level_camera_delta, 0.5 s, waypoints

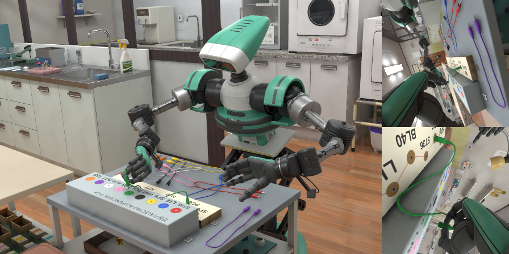R -239 558 1315, -70 39 -59, 62 -5 -78, 0, tips 17 35 106, 19 56 108, 7 45 62, -10 43 56, -22 42 51. L 98 530 1156, -88 43 -22, 24 0 -97, 96, tips 15 12 123, 21 -106 124, 4 -106 125, -13 -107 122, -28 -104 102. Base. Camera 676, -1 28 96, 100 5 0

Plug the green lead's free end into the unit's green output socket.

R501517500494500499499t501508496i501494497m500500500r500500500l501499501 L500500500 B500500500
